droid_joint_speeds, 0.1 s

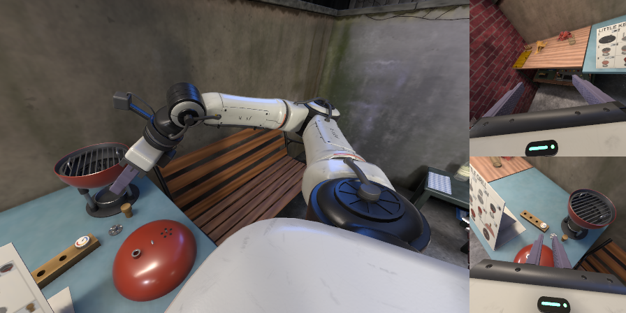R joints 86 82 -71 129 -101 63 29, 491 -276 242, 64 25 -72, 37 -93 1, 24. L joints 155 -6 55 130 -106 -97 38, 189 527 435, 80 33 -50, 15 -92 -37, 128. Torso joints 378. Base. Head -65 32. Camera 108 -81 529, 36 -77 -53, -91 -42 0

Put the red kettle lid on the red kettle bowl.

[-0.47, 0.48, -0.27, 0.25, 0.03, -0.65, -0.64, 0.81, 0.00, 0.00, 0.00, 0.00, 0.00, 0.00, 0.00, 0.00, 0.000, 0.000, 0.000, 0.00, 0.00, 0.00]
